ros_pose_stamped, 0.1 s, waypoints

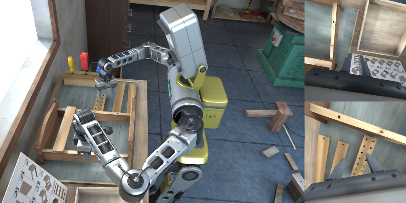R 410 -281 127, -2 10 -99, 87 49 3, 62. L 430 223 262, 0 0 -100, 2 100 0, 22. Base. Camera 285 884 1166, -9 -74 -67, -99 2 11
right_pose: {position: {x: 0.4101, y: -0.2807, z: 0.1275}, orientation: {x: -0.506, y: -0.861, z: -0.040, w: 0.035}}
right_gripper: {position: 0.0621}
left_pose: {position: {x: 0.4302, y: 0.2226, z: 0.2618}, orientation: {x: 0.009, y: 1.000, z: 0.001, w: 0.002}}
left_gripper: {position: 0.0217}
base: {forward: 0.0000, left: 0.0000, turn_left: 0.000}

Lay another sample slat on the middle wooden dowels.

right_pose: {position: {x: 0.3716, y: -0.3549, z: 0.1031}, orientation: {x: -0.646, y: -0.758, z: -0.063, w: 0.060}}
left_pose: {position: {x: 0.4300, y: 0.2230, z: 0.2617}, orientation: {x: 0.007, y: 1.000, z: 0.001, w: 0.001}}
base: {forward: -0.0007, left: 0.0000, turn_left: 0.000}
